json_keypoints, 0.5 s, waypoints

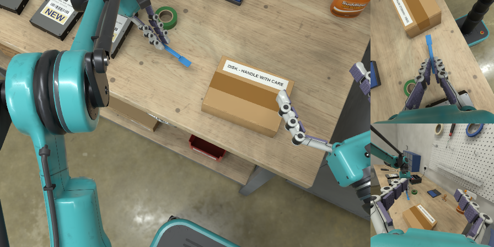R 513 36 357, 68 73 -7, 73 -68 0, 116. L 596 376 90, -11 -54 -83, -98 20 0, 9. Camera 214 112 886, 26 14 -96, 44 -90 -1
{"right": {"points": [432.0, -51.4, 365.6, 463.5, 82.6, 356.6, 563.3, -9.8, 357.3]}, "left": {"points": [608.7, 441.4, 189.7, 581.4, 379.0, 89.8, 609.6, 373.3, 89.8]}}

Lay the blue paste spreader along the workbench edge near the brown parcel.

{"right": {"points": [431.1, -52.3, 365.8, 462.6, 81.7, 356.9, 562.4, -10.7, 357.6]}, "left": {"points": [488.6, 326.4, 198.1, 476.7, 259.8, 98.5, 496.7, 259.2, 98.5]}}
